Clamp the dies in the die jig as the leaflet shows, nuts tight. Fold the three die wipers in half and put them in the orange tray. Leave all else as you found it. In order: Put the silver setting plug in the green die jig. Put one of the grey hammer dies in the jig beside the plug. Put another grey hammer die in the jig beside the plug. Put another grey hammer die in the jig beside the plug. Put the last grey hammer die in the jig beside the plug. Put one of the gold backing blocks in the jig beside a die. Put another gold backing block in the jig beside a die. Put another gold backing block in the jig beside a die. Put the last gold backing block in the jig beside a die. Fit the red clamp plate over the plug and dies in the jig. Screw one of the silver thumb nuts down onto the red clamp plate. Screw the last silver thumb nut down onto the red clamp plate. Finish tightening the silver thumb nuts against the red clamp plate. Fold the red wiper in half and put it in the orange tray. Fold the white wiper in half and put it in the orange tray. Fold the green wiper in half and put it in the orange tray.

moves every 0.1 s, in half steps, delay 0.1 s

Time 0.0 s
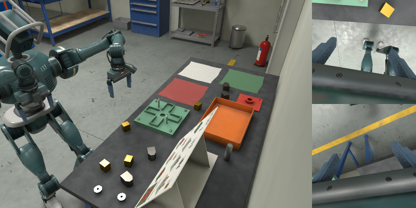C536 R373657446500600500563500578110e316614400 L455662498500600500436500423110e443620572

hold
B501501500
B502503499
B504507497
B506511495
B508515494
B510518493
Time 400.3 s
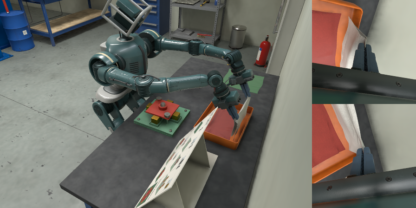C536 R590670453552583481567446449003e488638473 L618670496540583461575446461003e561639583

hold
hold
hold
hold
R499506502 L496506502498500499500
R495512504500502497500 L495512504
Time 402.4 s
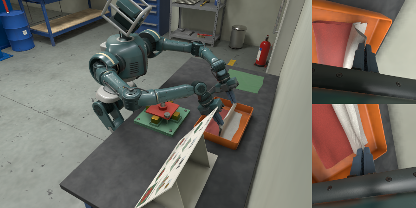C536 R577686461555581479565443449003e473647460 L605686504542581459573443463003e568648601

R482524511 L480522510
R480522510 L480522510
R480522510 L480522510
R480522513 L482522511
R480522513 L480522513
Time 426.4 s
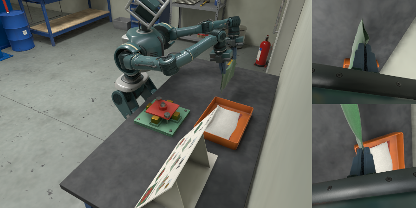C536 R592657534527596498580476445003e514628502 L619657577513596476584477451002e591633657

B496462490
B495462490
B495463490
B496465490
B497468491
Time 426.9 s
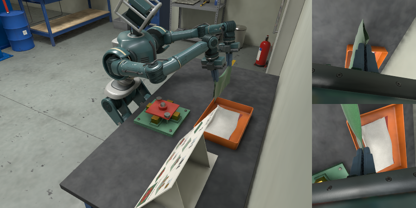C536 R575657511527596497578476442003e495628481 L605657553512596476582477448002e579633632

B497471492
B497473493
L500500503498500499500 B497476493
L500500500 B497480494
B498484495
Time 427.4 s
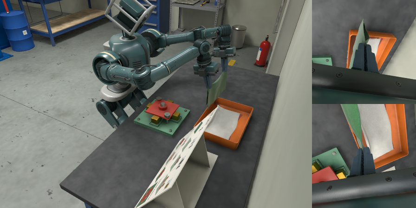C536 R564657496527596497576476440003e484628469 L595657538511596475581476446002e571634619

B499488497
L502500501 B499492498
B499496499
hold
hold
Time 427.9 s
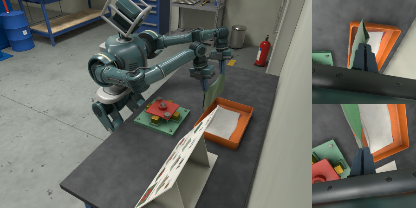C536 R560657492527596496576476439003e481628466 L591657533511596475580476445002e569634615

hold
hold
hold
hold
hold
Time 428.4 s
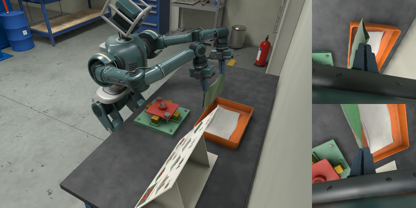C536 R560657492527596496576476439003e481628466 L591657533511596475580476445002e569633615

hold
hold
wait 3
R501500498 L501500498
R504500488500498497500 L501500488500500497500
R509502474498498496500 L504500475498498496500
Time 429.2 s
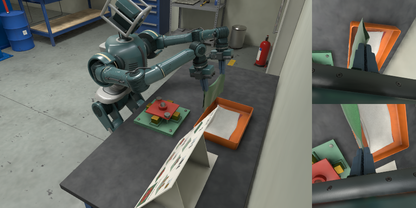C536 R561657492527596496576476440003e480628466 L591657533511596475580476445002e569633614

R513502457495498494500 L510502460495496494500
R518504446494498491500 L513504450494494491500
R521506443494498491500 L517506448494494491500
R522506444494498491500 L519506449494496491500
R526506449492498491500 L522508451494496491500
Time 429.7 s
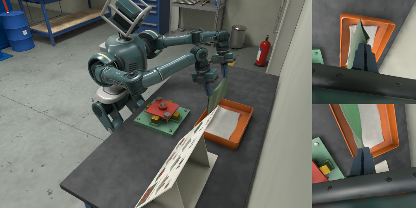C536 R564658481533594494575470442003e478629464 L594658523518594472580469449002e569633607

R527508451492498491500 L523510453493496490500
R529510455494498491500 L525510457493496490500
R533512457494500491500 L529510462494496491500
R535512461494500491500 L533510463494496491500
R537512465493500490500 L535512464493498490500
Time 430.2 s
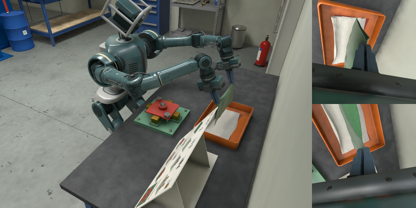C536 R573660467541591488573460445003e479632464 L601660510527591467579460454002e566634596

R538512463493500490500 L535514467493498490500
R538514466494500491500 L537516468494498491500
R540516467494500491500 L540518467494498491500
R541520469494502491500 L541520469494498491500
R539520472493502492500 L538518473493498492500
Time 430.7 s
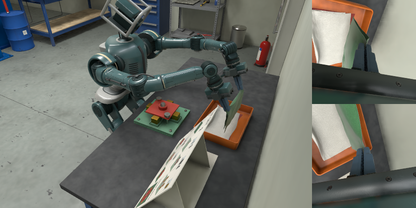C536 R583664458548586484569451447003e484635468 L611665501535586463576451458002e564636588

R534516475495500494500 L533516477495498494500
R526512482496500495500 L526512482496498495500
R518508489496500495500 L518510489498500496500
R509504494 L509506494
hold
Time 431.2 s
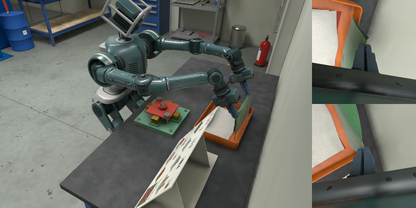C536 R590668453552583480567446449003e488636472 L618668496539583461575446461002e562638583

L500498500
hold
hold
hold
hold
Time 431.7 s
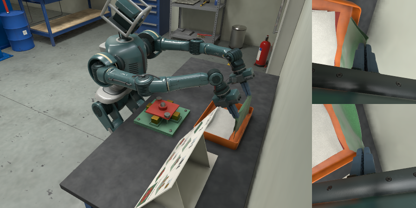C536 R590668453552583480567446449003e488636472 L618668496539583461575446461002e562637583

hold
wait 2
R499506502 L497506500498498499500
R496514505500502500500 L493514502
R491522508 L491522506500500497500
R488524509500500497500 L488524509500500497500
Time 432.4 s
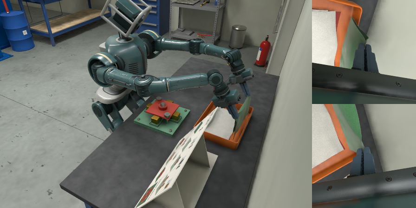C536 R589670454552583480566446448003e487638470 L617670496540583460575445462002e563639586

R484524511 L483526510498500496500
R482524511500500497500 L480524510
R480522513 L479522511498500499500
R479522511498500499500 L479522511
R478520513 L480520513
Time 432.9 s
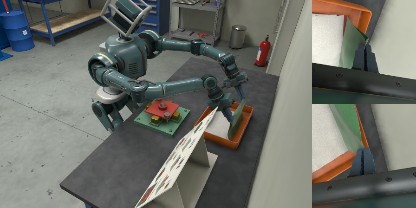C536 R585676457554582479565444448003e481641464 L612676499542581459573443463002e566643593

R479522514 L480520513
R480522513 L479522511
R480522513 L479524511
R479522511 L479522511
R479522511 L480522513
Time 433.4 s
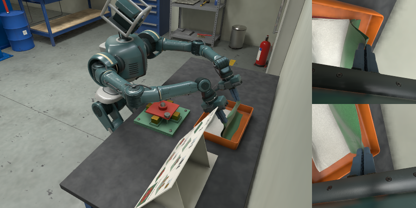C536 R580681460554581479565444449003e477643460 L608681502542581459573443463002e568645598

R479522511 L479522511
R480522513 L479522511
R479522511 L479522511
R480522513 L479522511
R479522511502500501500 L480522513
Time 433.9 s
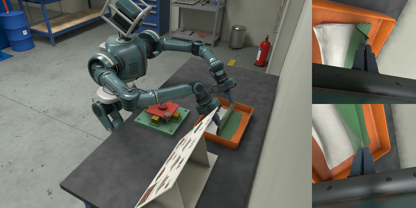C536 R574687463554581478565444449003e472646457 L602687505542581459573443463002e569648602

R480524513 L480522513
R479522511502500501500 L479522511502500501500
R479520511502500501500 L479522511
R478518513 L479520511502500501500
R478518513500498503500 L478518513500500503500
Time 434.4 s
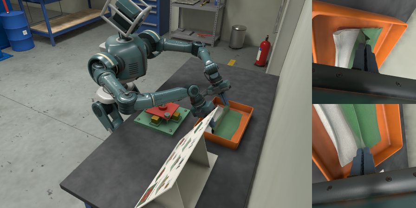C536 R569692466553582479565445448003e468649455 L597693509542582460574444462002e569651606

R479516514502498504500 L478514513500500503500
R482512511 L482512511
R486508509 L485508506502500501500
R489506504 L489506504
R495504504
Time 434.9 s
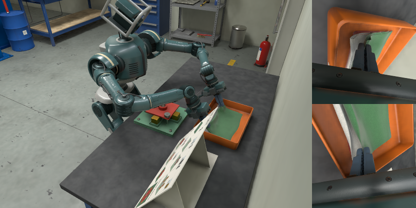C536 R564696469552583480566446448003e465650453 L592697512541582461575445462002e569652609

L499502502
hold
hold
R500500500500500500510 L500500500500500500510
hold
hold
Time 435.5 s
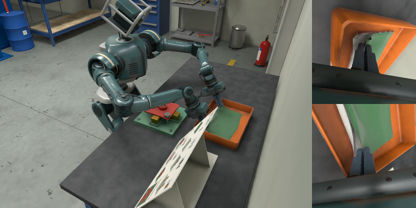C536 R563697470552583480567446448004e465650453 L591697512540583461575446462008e569652609

hold
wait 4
R494490501 L496490505500502500500
R489482502 L492480511502502501500
R482468507 L486468515
R480462510502500501500 L482462514500500503500
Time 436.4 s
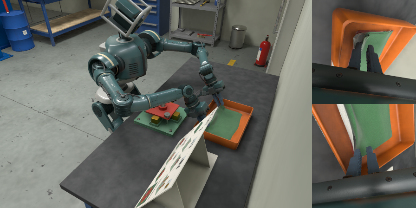C536 R562695470552583480567446448013e464649453 L590695513540583461574446461012e569651610

R479458511504500505500 L479458511502500504500
R479458511505500506500 L479458511504502508500
R480460513507498508500 L479460511506502509500
R479462514506498509500 L481462516506502509500
R480464517504498511500 L480464517507502510500
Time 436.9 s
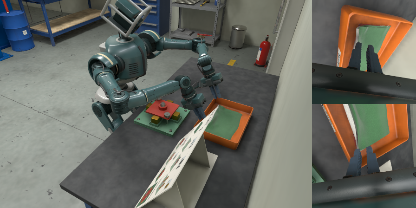C536 R556683473548586484569451447013e462643451 L584684517535586463577451459012e570645612

R481466521507498510500 L480466520507502510500
R483470522507498510500 L481470521507500510500
R486476519507500510500 L484476521507500510500
R488480516504500508500 L488480516504502508500
R492488511504500505500 L492488511504502505500
